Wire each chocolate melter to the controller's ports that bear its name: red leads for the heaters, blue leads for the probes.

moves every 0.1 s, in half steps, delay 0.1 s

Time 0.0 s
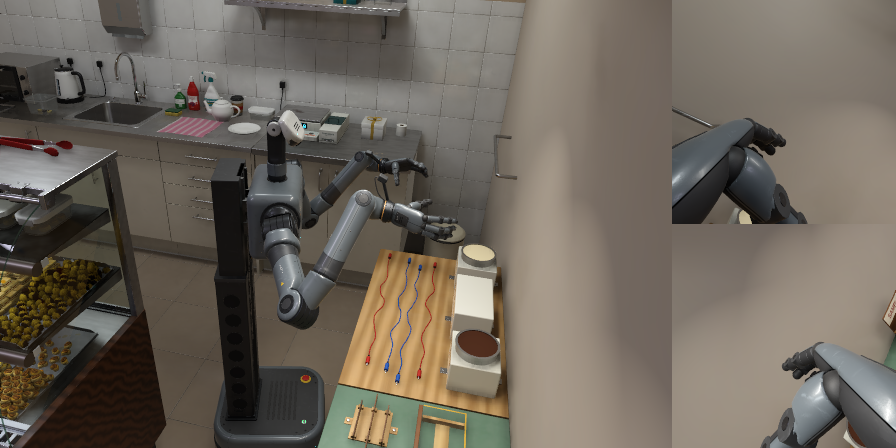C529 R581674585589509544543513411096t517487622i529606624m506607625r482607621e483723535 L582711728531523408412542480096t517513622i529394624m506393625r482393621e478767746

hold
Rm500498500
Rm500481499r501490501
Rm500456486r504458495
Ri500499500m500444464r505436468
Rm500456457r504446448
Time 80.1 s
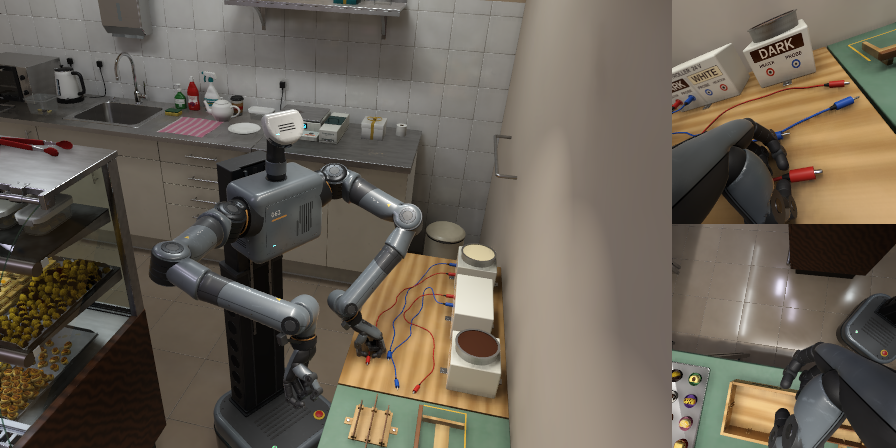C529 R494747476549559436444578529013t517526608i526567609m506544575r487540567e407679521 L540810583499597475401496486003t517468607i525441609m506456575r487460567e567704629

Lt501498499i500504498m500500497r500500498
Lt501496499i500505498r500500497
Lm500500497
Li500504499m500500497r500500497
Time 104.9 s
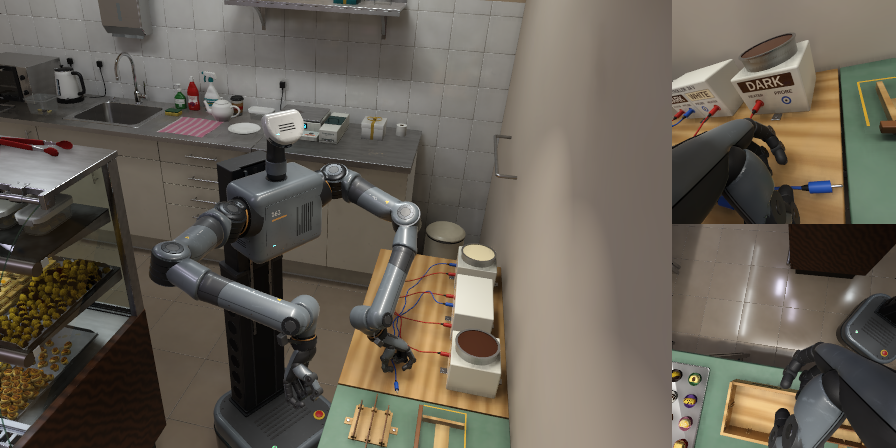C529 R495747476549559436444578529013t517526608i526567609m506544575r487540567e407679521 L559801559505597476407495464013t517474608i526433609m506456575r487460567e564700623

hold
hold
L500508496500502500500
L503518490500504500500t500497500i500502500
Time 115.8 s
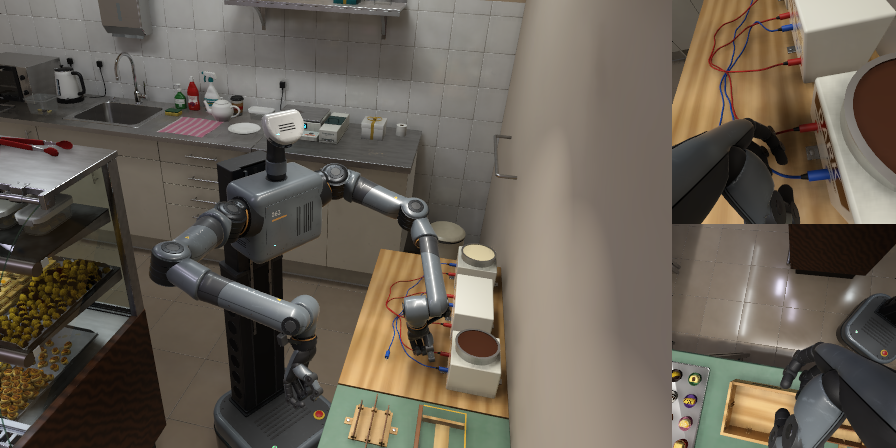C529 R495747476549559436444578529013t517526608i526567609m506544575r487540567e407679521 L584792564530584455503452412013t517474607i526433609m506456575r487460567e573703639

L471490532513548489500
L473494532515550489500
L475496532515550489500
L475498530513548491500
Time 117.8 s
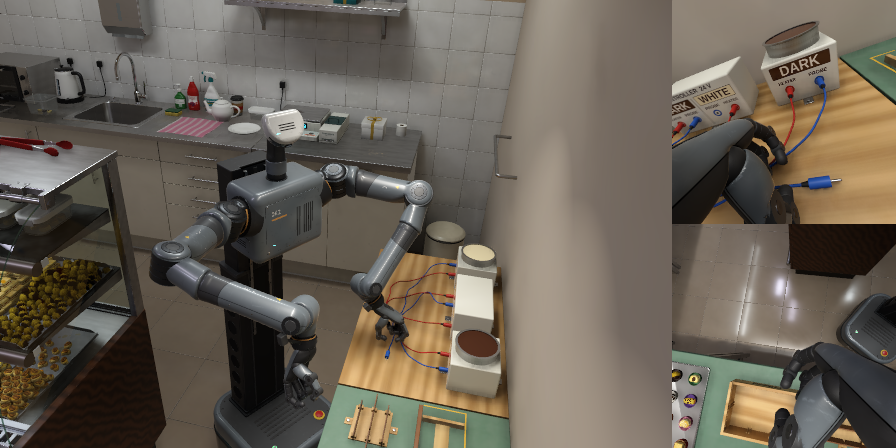C529 R495747476549559436444578529013t517526608i526567609m506544575r487540567e407678521 L557801594497597476400496494013t517474607i526433609m506456575r487460567e577691646

hold
L501508494
L501516488t500498500i500503500
L499524488t500495500i499505500
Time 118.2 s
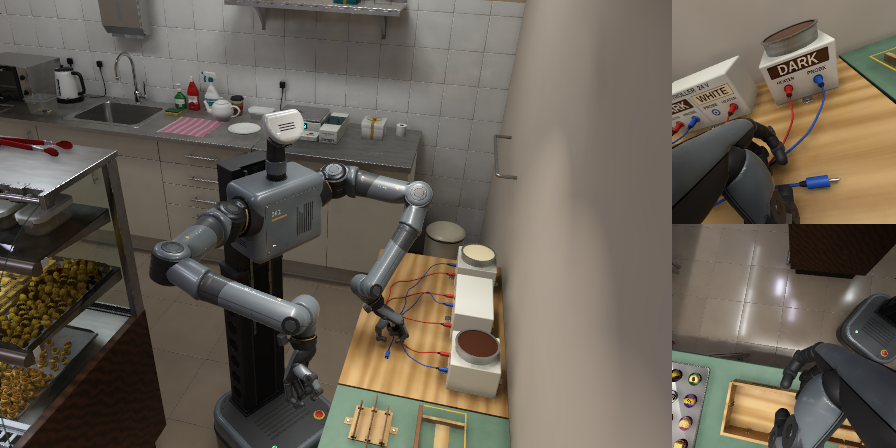C529 R495747477549559436444578529013t517526608i526567609m506544575r487540567e407678521 L557803593497597476400495494013t517474607i526433609m506456575r487460567e576691645

L499528488
L499528490i499505500
L500524496
L500516498t500499500
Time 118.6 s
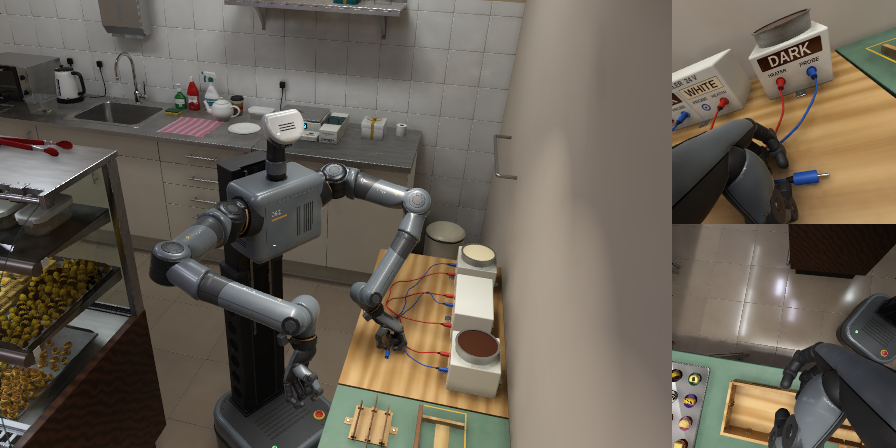C529 R495747476549559436444578529013t517526608i526567609m506544575r487540567e407678521 L557809590497597476400495494006t517470607i525439609m506456575r487460567e575696642

L500510500t500498500i500501500
L498506498
L498506496t500502500
L499506494t501500500i500503499m500500499r500500499
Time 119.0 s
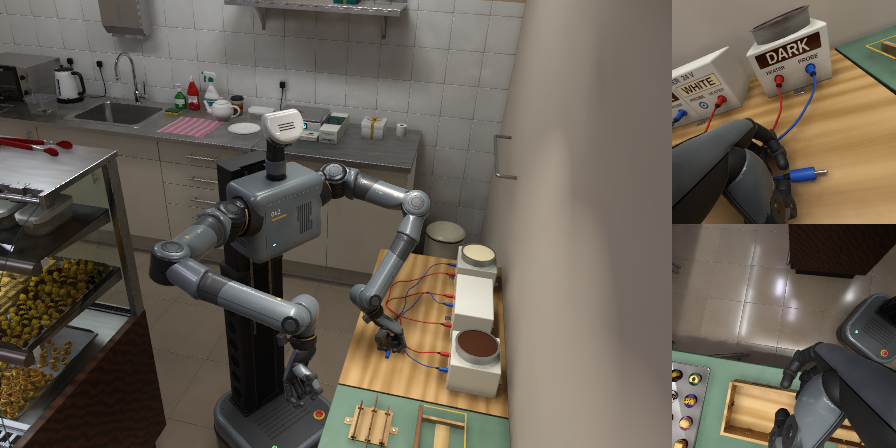C529 R494747477549559436444578529013t517526608i526567609m506544575r487540567e407678521 L557810590497597476400496494003t517468607i525441608m506456575r487460567e574698642

L497506494t501498499i500505498m500500497r500500497
L496504496t501496499i500505498
Lt501496500m500500497r500500497
Lt500498500i500502500m500500497r500500497
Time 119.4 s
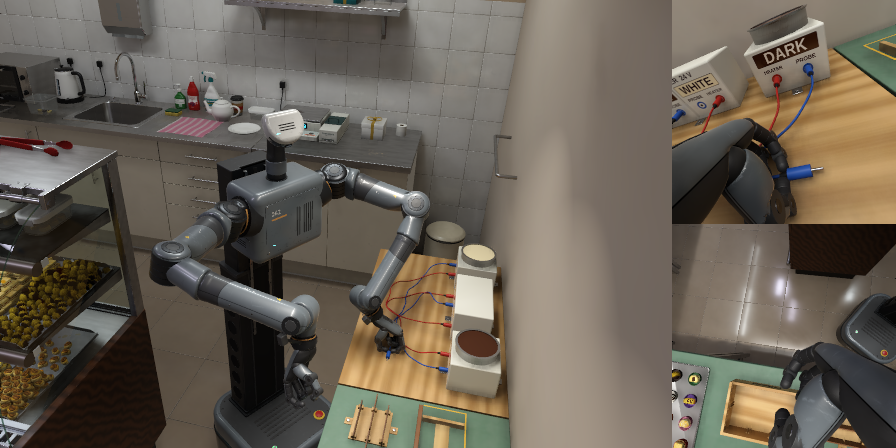C529 R495747476549559436444578529013t517526608i526567609m506544575r487540567e407678521 L557810589497597476400496494000t518466605i525445607m506456572r487460564e574698641

L500502500m500500497r500500497
Lt500497500i500503499m500500497r500500497
Lm500500497r500500497
Lt501496500i500504499m500500497
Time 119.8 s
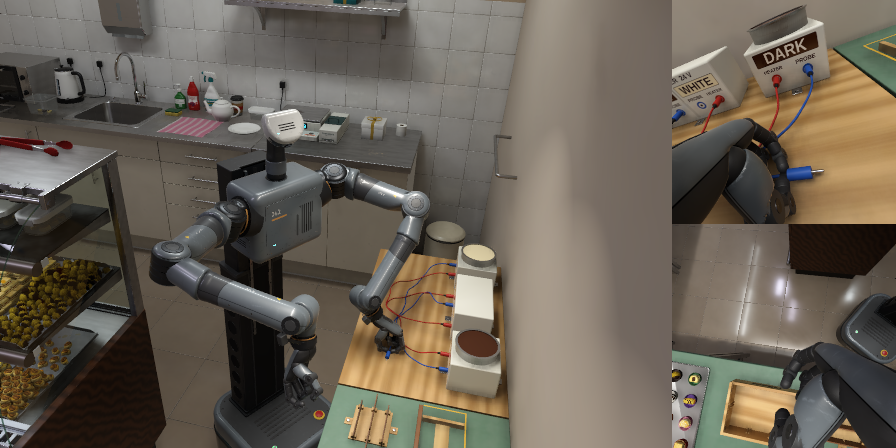C529 R495747477549559436444578529013t517526608i526567609m506544575r487540567e407678521 L557810589497597476400496494000t518465606i525446607m506456569r487460561e574698641

Lm500500497r500499497
Li500505498m500500497
Lt501496499m500500497
L500502500r500499499
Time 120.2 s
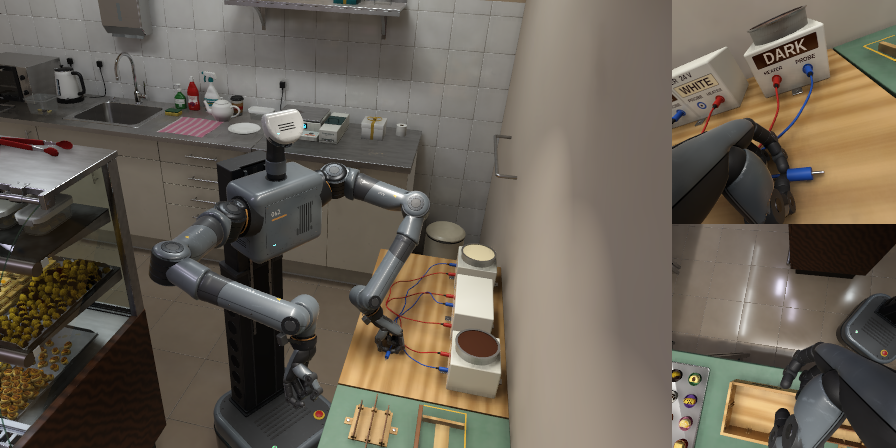C529 R494747477549559436444578529013t517526608i526567609m506544575r487540567e407678521 L557810589497597476400496494000t518464606i525446608m506456565r487459558e574698641

L502494502
L502484504500496502500
L505472510498488504500t501497500i500503499m500499500r500499499
L510462519495480506500t500499500i500502500m500500501r500500501
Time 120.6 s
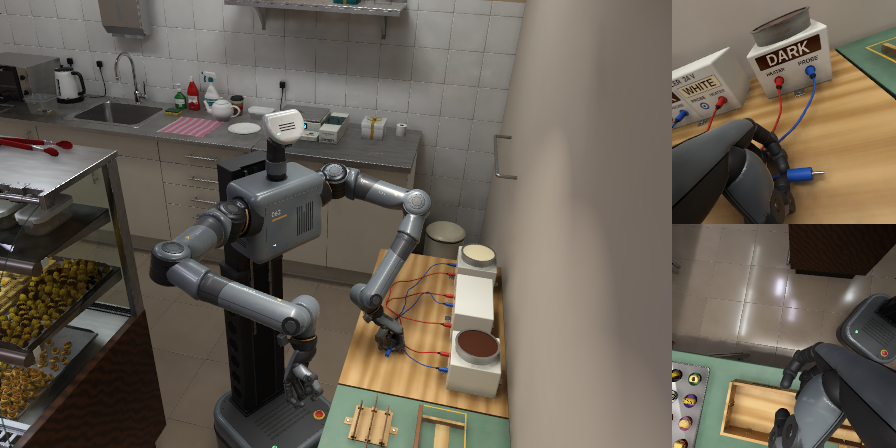C529 R495747476549559436444578529013t517526608i526567609m506544575r487540567e407678521 L557808589497597476401494491000t517464606i525447608m506456563r487458557e575697642

L516464527495468508500m500500502
L519470534497460510500t500498499m500501503r500501503
L521478538497456512500
L523482540495454514500i500503498m500500502
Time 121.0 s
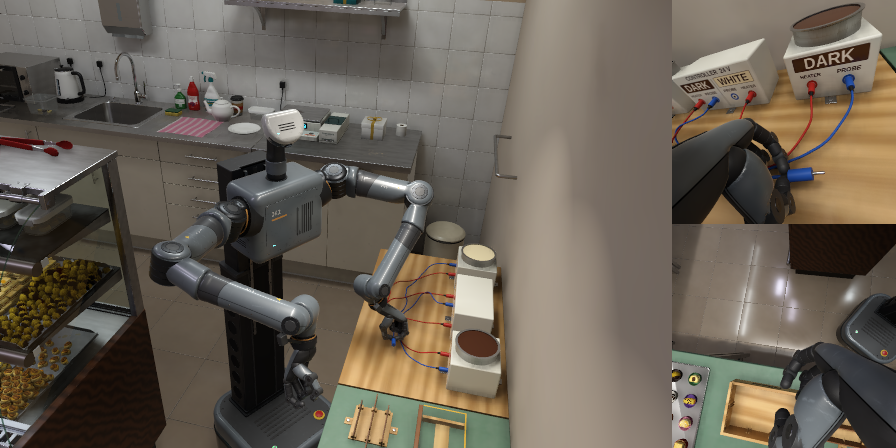C529 R495747476549559436444578529013t517526608i526567609m506544575r487540567e407678521 L561800596498596472407488467000t517465607i525447609m506456566r487458559e577692649

L523486540493454513500i500503499
L523488540495454512500
L523490540495454512500
L525490540495454514500
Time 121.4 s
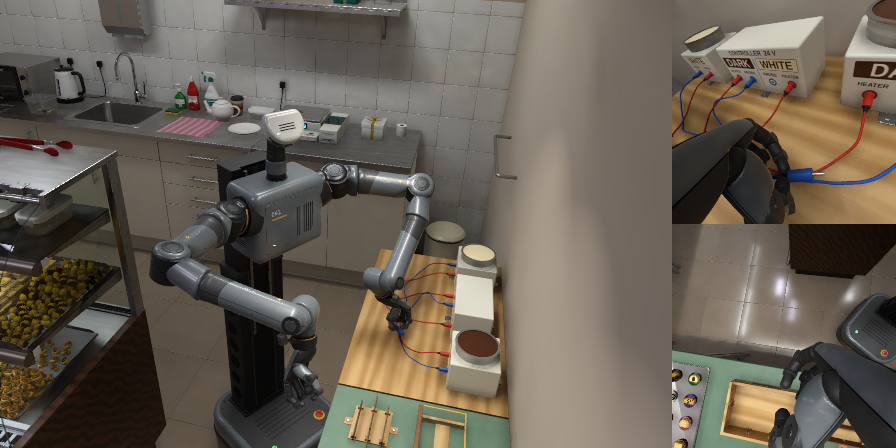C529 R495747476549559436444578529013t517526608i526567609m506544575r487540567e407678521 L566797605500594466429476434000t517465607i524447609m506456567r487458559e579690662

L525492540495452514500
L524496542495452514500
L524498544495454514500t501496499i500503498
L524498544495454514500t501497500
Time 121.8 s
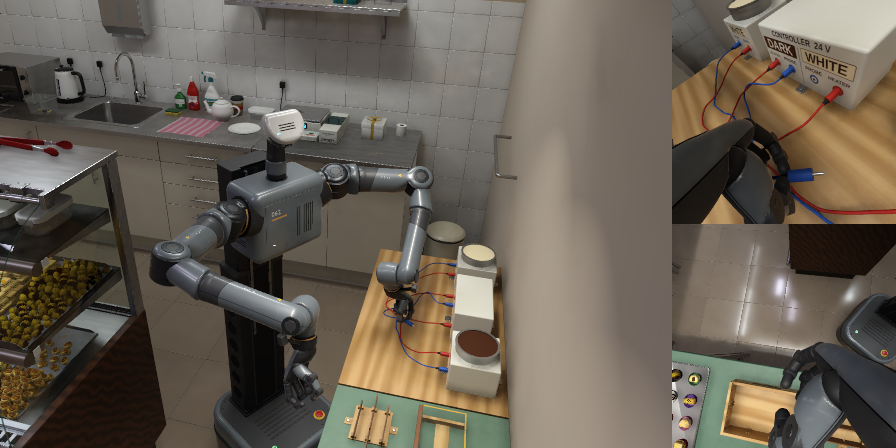C529 R495747476549559436444578529013t517526608i526567609m506544575r487540567e407678521 L571796613503593463456468416000t517465607i524447609m506456567r487458559e579689670

Re500502500 L526500544495454512500e494486544
L526502544495454512500t501497499
L526502544495454514500
L526504544495454514500
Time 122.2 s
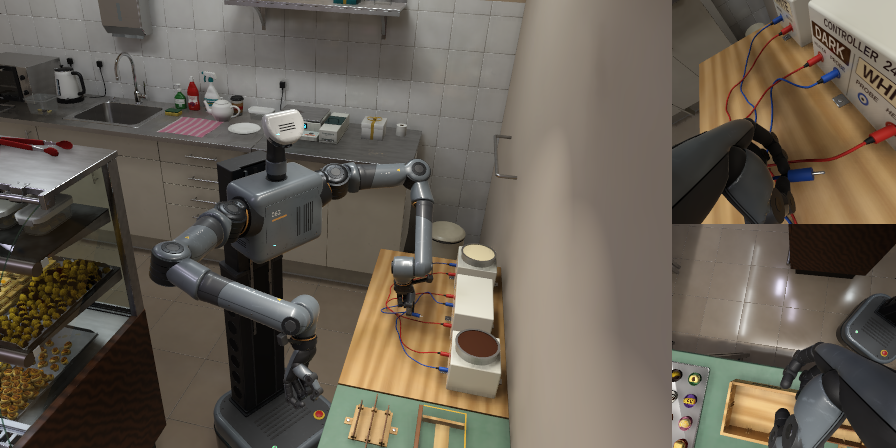C529 R495747476549559436444578529013t517526608i526567609m506544575r487540567e407679521 L577796624508592462496462408000t517464607i524447609m506456567r487458559e577686683

L525506540495460512500
L519504532495468508500
L514502523497478506500
L509502517498486504500
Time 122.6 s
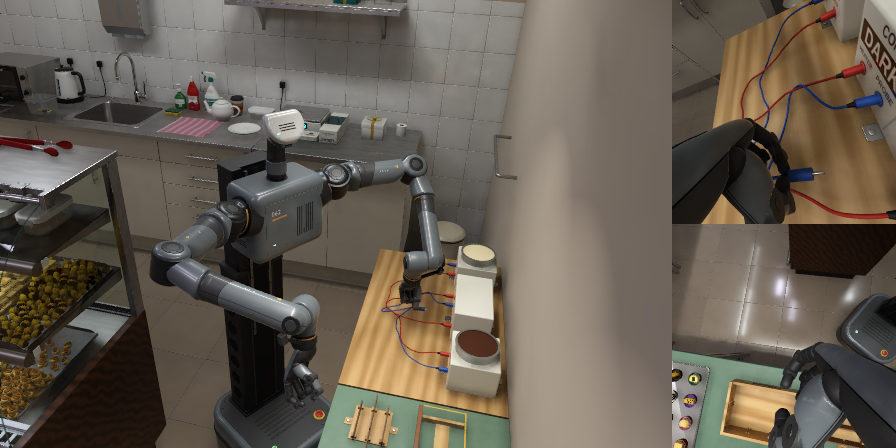C529 R495747477549559436444578529013t517526608i526567609m506544575r487540567e407679521 L582797631512591461520459411000t517464607i524447609m506456567r487458559e576685689

L503502506498494502500
L502500502500498502500
hold
hold
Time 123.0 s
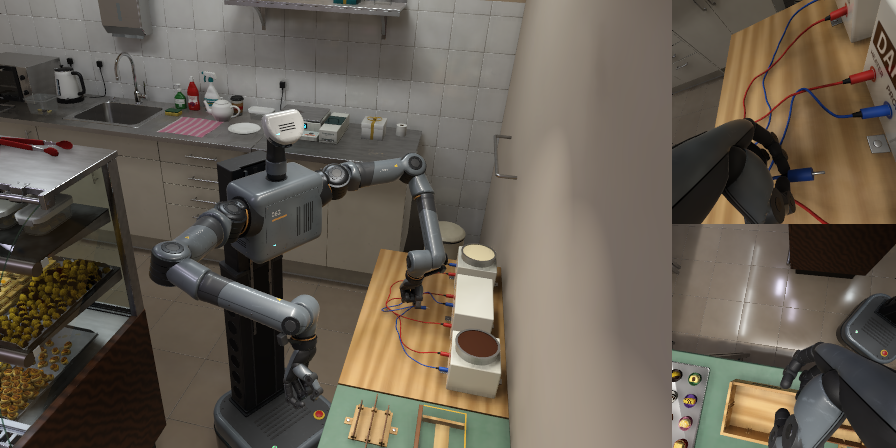C529 R495747476549559436444578529013t517526608i526567609m506544575r487540567e407679521 L583797632512591461525459412000t517464607i524447609m506456567r487458559e575685691

L514504497500502500500
L529510494500504500500
L539512491500506500500
L547512490500508498500
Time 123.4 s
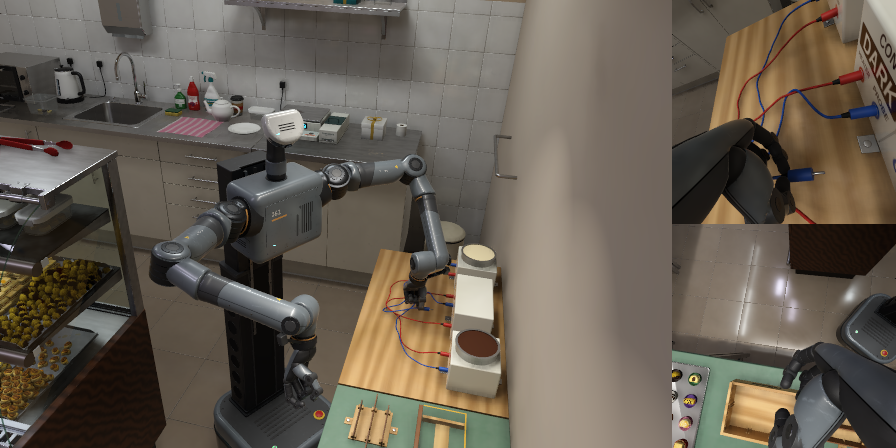C529 R495747476549559436444578529013t517526608i526567609m506544575r487540567e407679521 L587799632511591461523459412000t517464607i524447609m506456567r487458559e575686690

L545510492500506498500
L537508491500504500500
L531504493
L523502494
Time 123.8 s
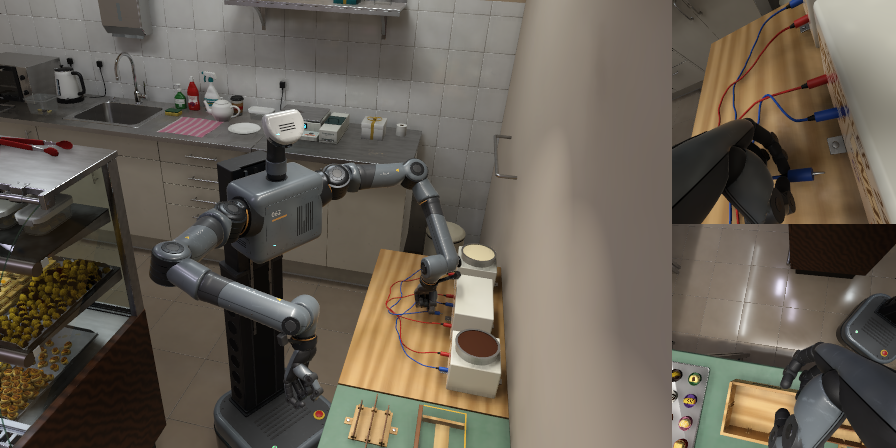C529 R495747476549559436444578529013t517526608i526567609m506544575r487540567e407679521 L596801630510591461520459411000t517464607i524447609m506456567r487458559e576689687

hold
L502500500
hold
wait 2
L512498497500500502500
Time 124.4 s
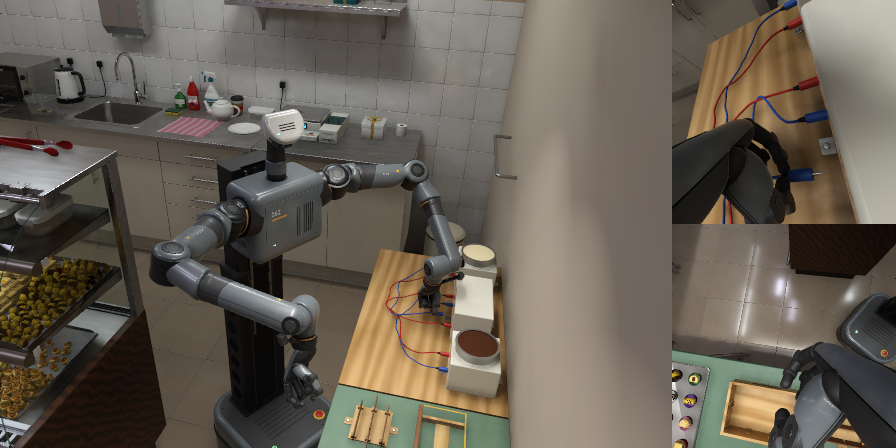C529 R495747476549559436444578529013t517526608i526567609m506544575r487540567e407679521 L598801629510591461519459411000t517464607i524447609m506456567r487458559e577689686

L521498494502500504500
L519498494
L514500495
L512500497
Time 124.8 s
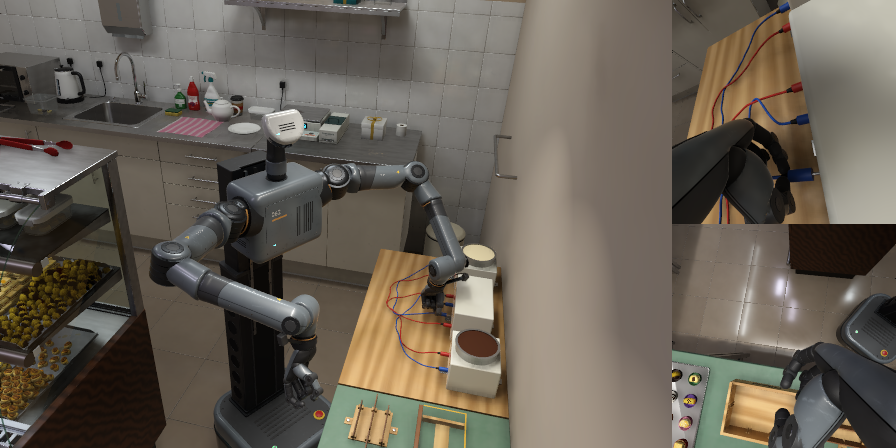C529 R495747476549559436444578529013t517526608i526567609m506544575r487540567e407679521 L602801628508592461520460410000t517464607i524447609m506456567r487458559e577690684

L508498499
L508498497
L512500495500498500500
L514500495
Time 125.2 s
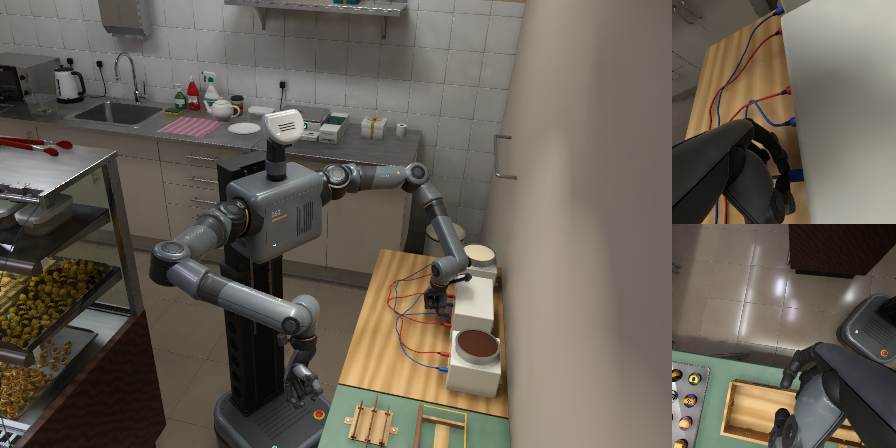C529 R494747477549559436444578529013t517526608i526567609m506544575r487540567e407679521 L604801628508592461520461410000t517464607i525447609m506456567r487458559e577691683

L514500495500498500500t501496499i500504498
Li500505498m500500499r500500499
L508500497t502495498i500506497m500500498r500499498
L506500499499500494500m500500497
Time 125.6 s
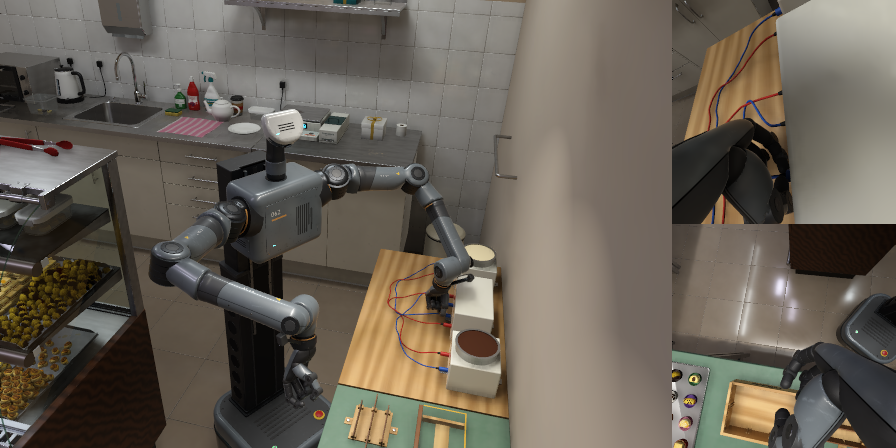C529 R494747477549559436444578529013t517526608i526567609m506544575r487540567e407679521 L605801627508592462522461411000t516463607i525446610m506456567r487458559e577692682

L506500499497500488500t502495498i499507496r500499498
L506500499497500492500
hold
Lm500499499
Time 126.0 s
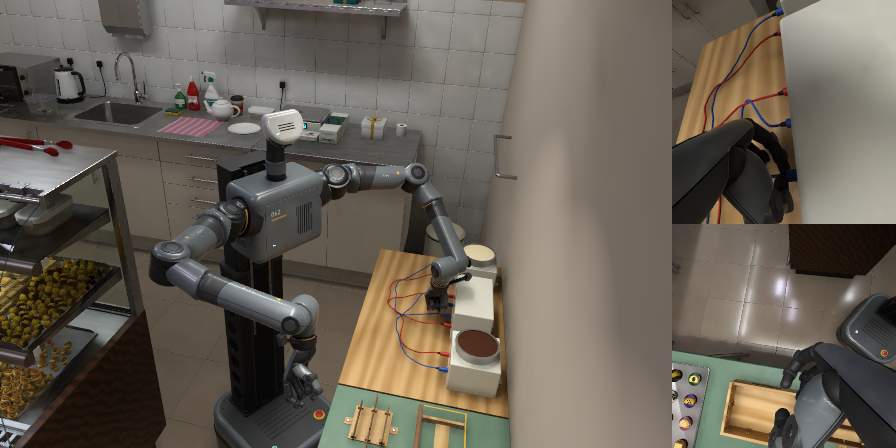C529 R494747477549559436444578529013t517526608i526567609m506544575r487540567e407679521 L605801627513591461520459411000t516462607i525446610m506456564r486457557e577691683

hold
L506498497498500498500
L510498495497500490500
L515500493495500484500e502488496
